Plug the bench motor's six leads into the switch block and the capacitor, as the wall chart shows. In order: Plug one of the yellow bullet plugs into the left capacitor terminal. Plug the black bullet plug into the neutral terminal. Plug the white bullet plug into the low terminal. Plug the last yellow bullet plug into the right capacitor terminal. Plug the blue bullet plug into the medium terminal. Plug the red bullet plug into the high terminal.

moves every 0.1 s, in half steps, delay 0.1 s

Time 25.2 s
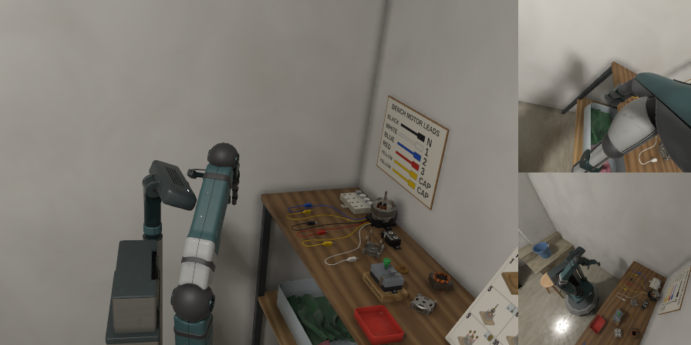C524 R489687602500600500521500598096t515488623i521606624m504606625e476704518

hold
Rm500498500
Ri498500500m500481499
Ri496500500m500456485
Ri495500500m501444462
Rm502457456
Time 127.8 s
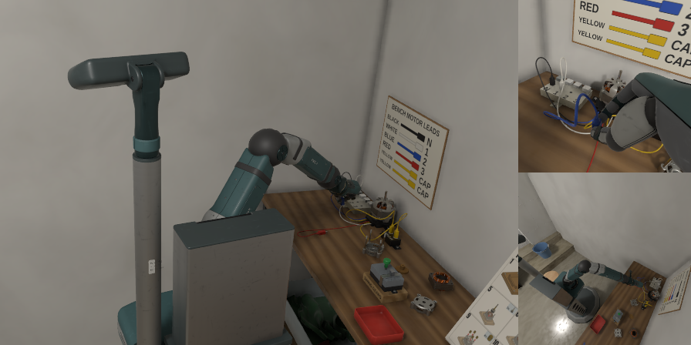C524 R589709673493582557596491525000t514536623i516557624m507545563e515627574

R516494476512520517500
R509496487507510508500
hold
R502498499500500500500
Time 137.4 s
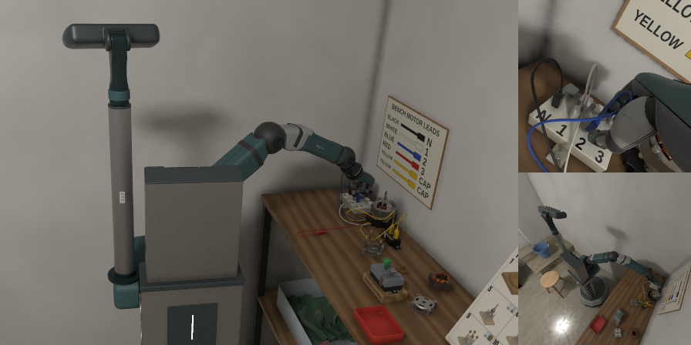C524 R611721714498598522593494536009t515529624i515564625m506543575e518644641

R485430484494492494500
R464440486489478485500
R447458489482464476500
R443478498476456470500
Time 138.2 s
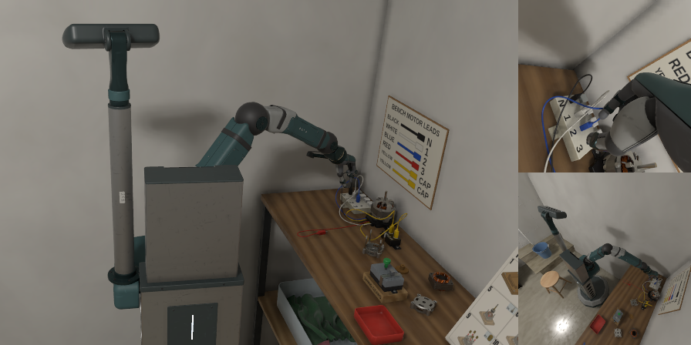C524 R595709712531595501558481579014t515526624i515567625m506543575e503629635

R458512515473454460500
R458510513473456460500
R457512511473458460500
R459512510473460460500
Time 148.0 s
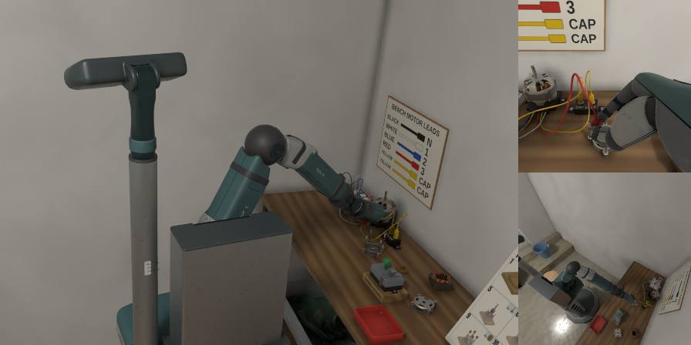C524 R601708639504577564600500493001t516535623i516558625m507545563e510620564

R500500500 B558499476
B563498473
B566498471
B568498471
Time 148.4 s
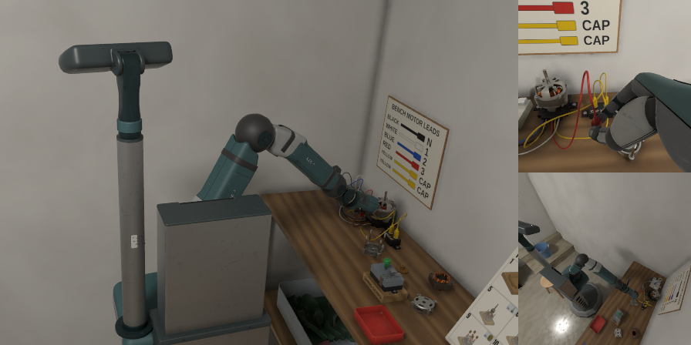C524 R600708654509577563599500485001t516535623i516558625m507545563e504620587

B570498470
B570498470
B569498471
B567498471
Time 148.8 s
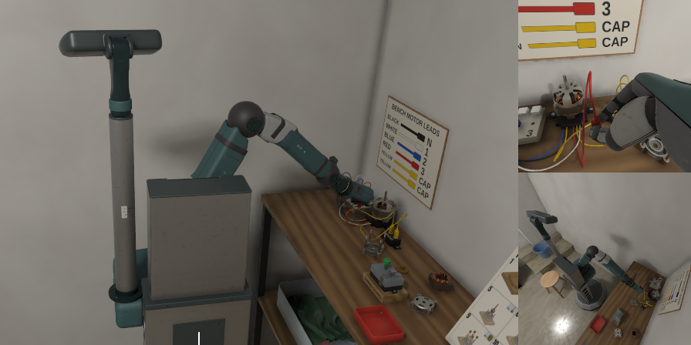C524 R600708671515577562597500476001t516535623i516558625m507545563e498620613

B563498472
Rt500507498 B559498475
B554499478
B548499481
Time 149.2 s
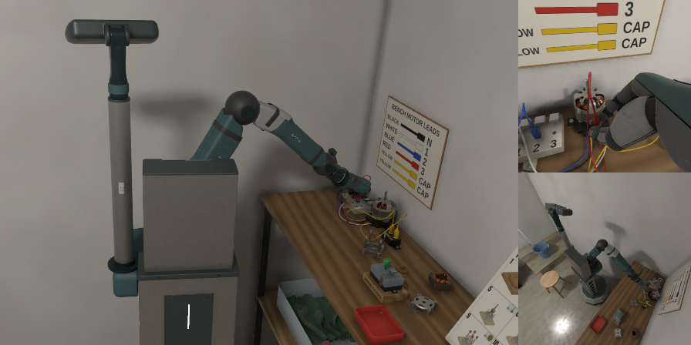C524 R603708686520577561595500468001t516535623i516558625m507545563e496620636

B540499483
B532499486
R500500500 B524499490
B515499494
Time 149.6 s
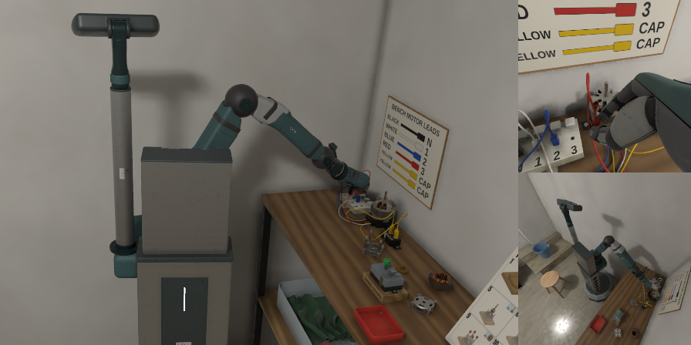C524 R604708695523577560593500464001t516535623i516558625m507545563e496620649

B507500498
hold
hold
hold
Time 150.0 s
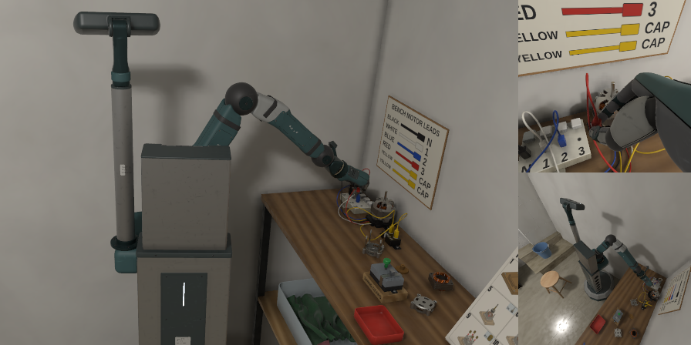C524 R605708698524577560593500463001t516535623i516558625m507545563e496620651

hold
R509514510501500502500 B500500500
R519528521
R527542534501498504500
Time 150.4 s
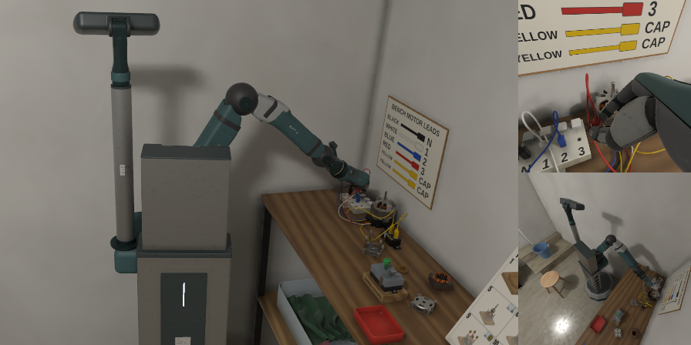C524 R606710699523577560593501463001t516535623i516558625m507545563e499622652

R528546537503498503500
R524546532503500503500
R517540522501500504500
R510532512
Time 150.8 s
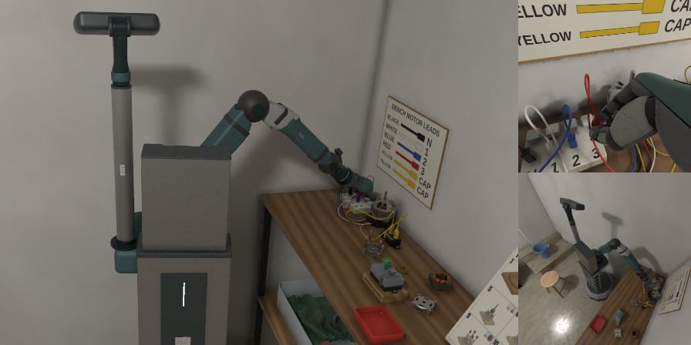C524 R611719706520576561593504464001t516535623i516558625m507545563e507628657

R504524507
R503514503
hold
hold
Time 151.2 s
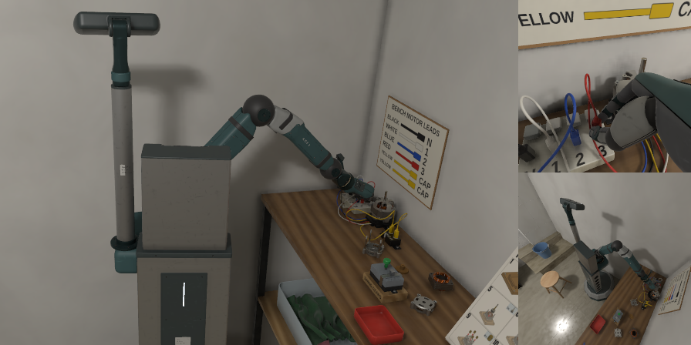C524 R612724707519577561593505464001t516535623i516558625m507545563e509630658

hold
hold
R498500499499500498500
R498504499
R500508500
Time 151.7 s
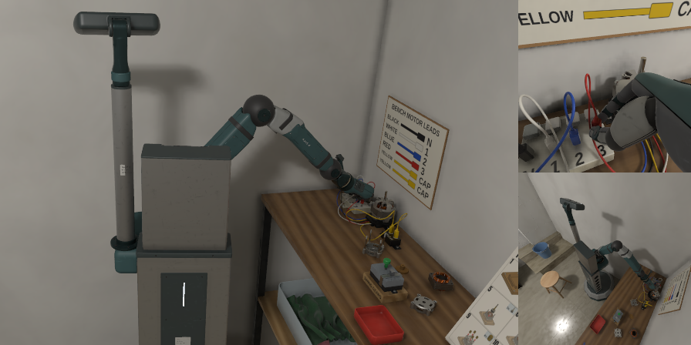C524 R612724707520576561593504465001t516535623i516558625m507545563e509630658

R500512500500500500500
R498512501
R498514501t500508498i501492498
R498514501t500510497i501490497
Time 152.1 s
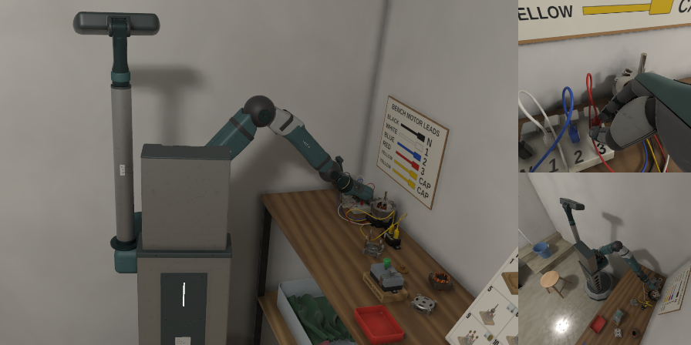C524 R612726707520576562593504465001t516535623i516557625m507545563e510631658

R498512501t500512497i502488496
Rt500514495i502486494
Rt501516494i503484493
Rt501518493i503482492
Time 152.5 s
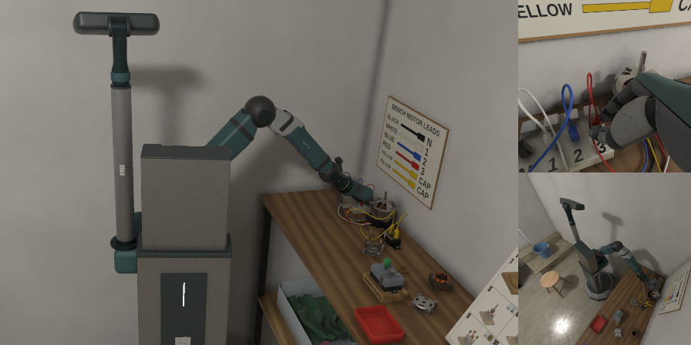C524 R612726707520576562593504465000t516536623i516557624m507545563e510631658

R501510502499498502500t501517494i503483493
R501506502490494503500t501516495i503484494
R502504501482486503500t501515495
R502502501471478502500t500515495i502485495
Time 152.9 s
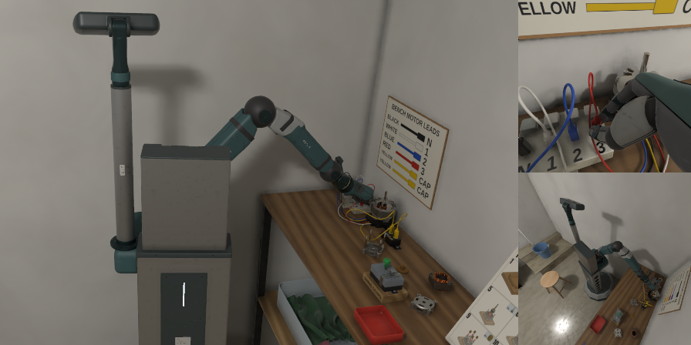C524 R612726707517580558595503469000t517536624i517557625m507545563e510631658

R503502503463468501500t500514495
R504502505458460500500
R504502505457456496500
R502502506461458495500
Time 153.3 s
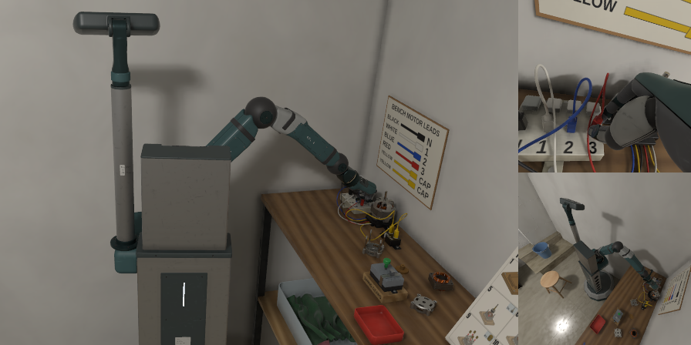C524 R613726707505594535600496496000t518536624i516557625m507545563e512632659

R501504504469466495500
R501504502482480495500
R500504500493492498500i503485494
hold
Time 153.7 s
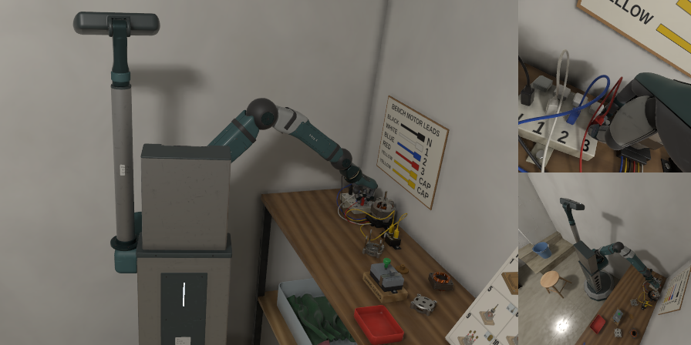C524 R613726707503598522599494513000t518536623i516557625m507545563e512633660

hold
R498508501t500521492i504478490
R498510501t501527488i505472486
R498514499t501528488
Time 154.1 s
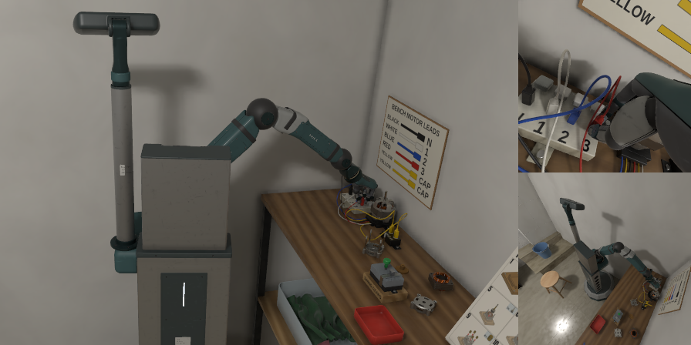C524 R613726708504597522599493513000t518537623i516557625m507545563e512633660

R499520498
R499526498
R500528500
R500530500
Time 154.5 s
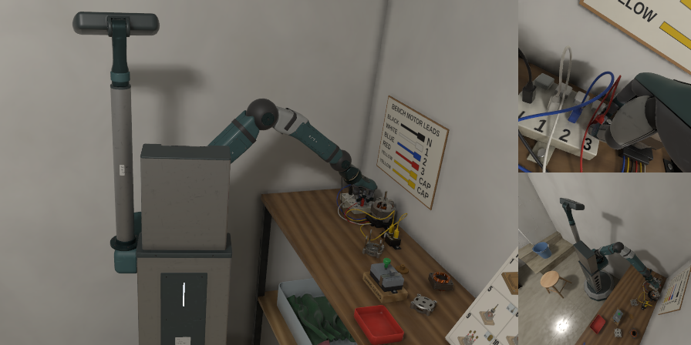C524 R613727708504597522599493513000t518537623i516557625m507545563e513634660

R500534500
hold
hold
hold
R500522500
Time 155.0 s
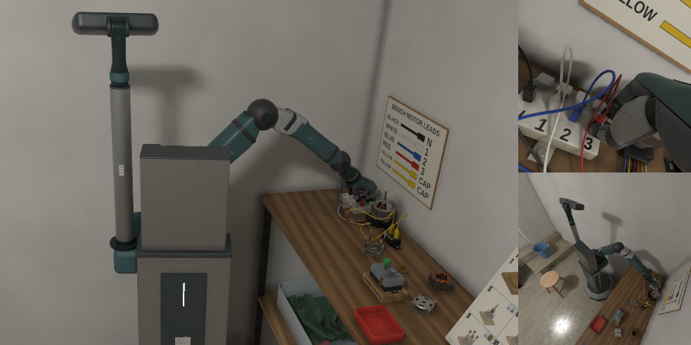C524 R613727708505597523599492513000t519537623i516557625m507545563e513634660

R500514500
R500506500
R500500500
R500496500
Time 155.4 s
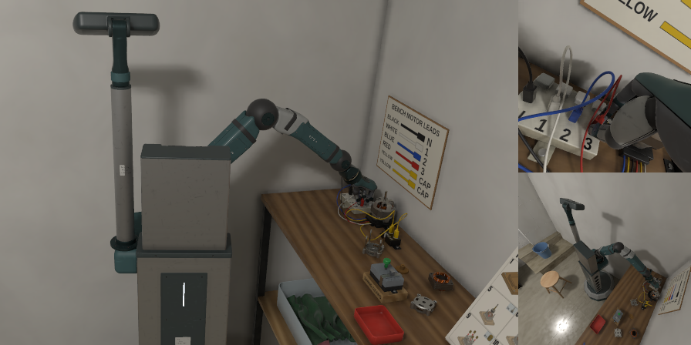C524 R613727708503598522599494513000t518537624i516557625m507545563e512634660

R500494500t501528487i506471485
R500494500t500522491i505477490m500501499
Rt500523490i505476489
Rt500526489i505473488
Rt501529487i506470485
Rt501528487i506471485m500500501
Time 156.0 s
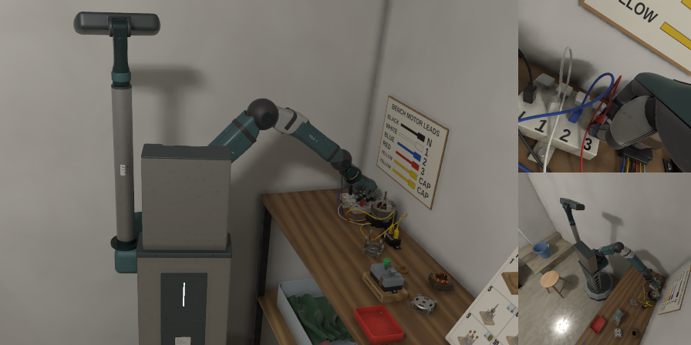C524 R613727708503598522599494513000t518537624i516557625m507546562e512633660

Rt500521491i504479490m500499503
R500498500t498506498i501494497m500497505
Rt497495500i499505500m500499507
Rt497494500i499507500
Rt497494500i499507500m500500504
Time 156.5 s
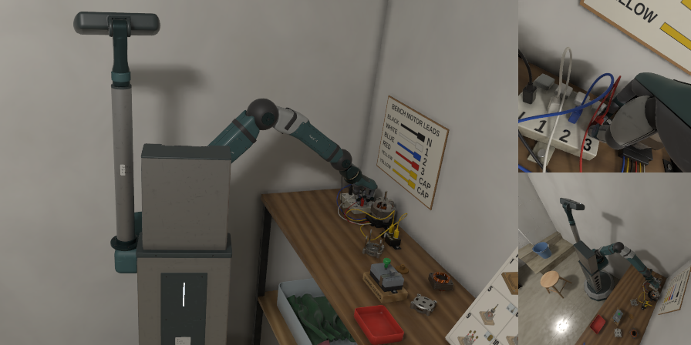C524 R613726708503598522599494513002t517534624i516559625m507543568e512633660

Ri499504500m500500502
Rt500499500i500501500m500500502
Ri500499500m500500502
R497490497
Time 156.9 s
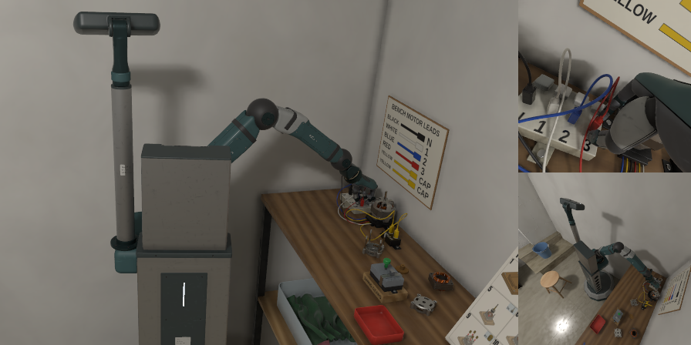C524 R613726708503598522599494513009t515530624i515564625m507544572e512633660

R498468492m499500502
R497448489t500487500i500513500m499500502
R491436484500502500500t500484500i500516500
R475436480502504501500m500500501
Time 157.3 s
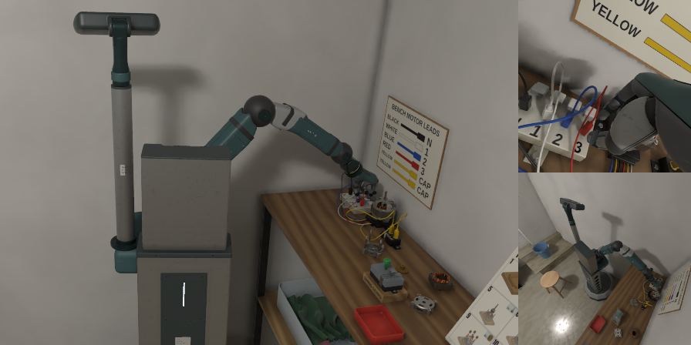C524 R612716705504598521599494512022t515521624i515573625m506543574e508629658

R453438475504506501500t500493500
R433448464513516500500
R420458451525530501500
R416466442535538500500
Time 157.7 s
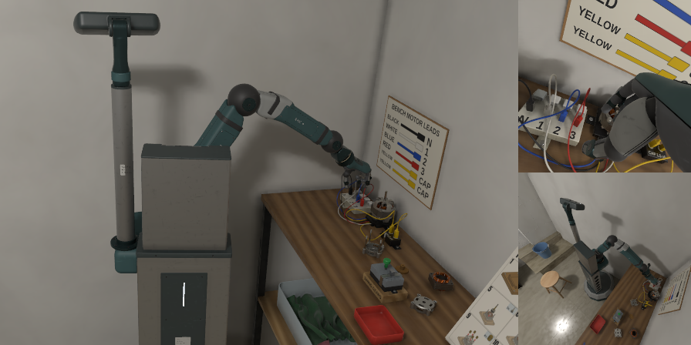C524 R599705698507595531600493499032t515514624i515579625m506543574e492618651

R413470441540542500500
R416472444540540500500
R427476451535534500500
R444484461527526500500
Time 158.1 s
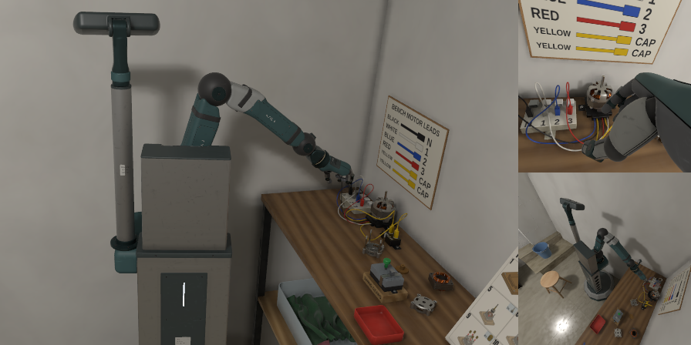C524 R581698687521582553595496469033t515514624i515579625m506543574e471611642

R460490472519518501500
R478494484511510501500
R492496494504504501500
hold
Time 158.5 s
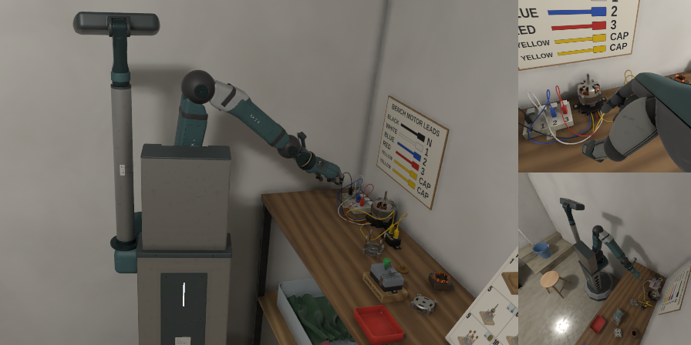C524 R576696683526576559592500460033t515514624i515579625m506543574e464610640

R500500500
hold
hold
hold
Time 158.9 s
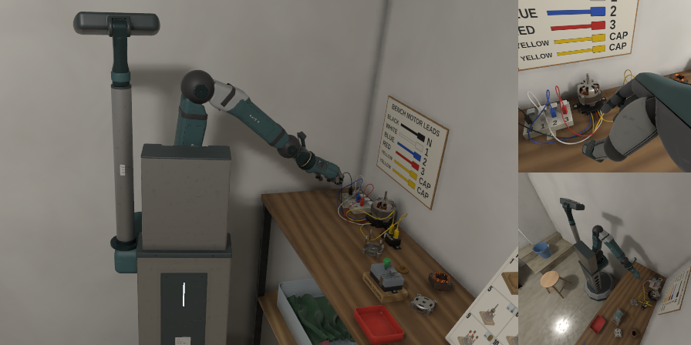C524 R576696683526577559592500460033t515514624i515579625m506543574e464610640

hold
hold
hold
hold
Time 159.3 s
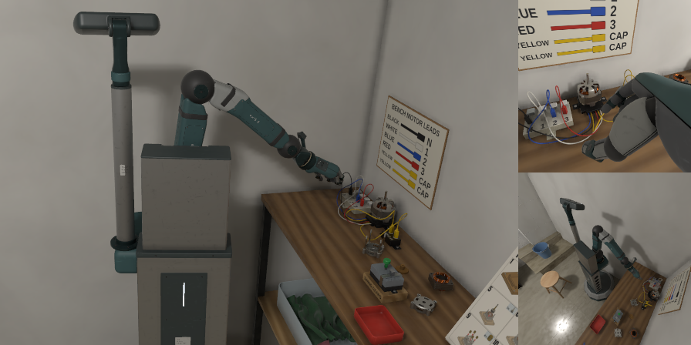C524 R576696683526577559592500460033t515514624i515579625m506543574e464610640

done
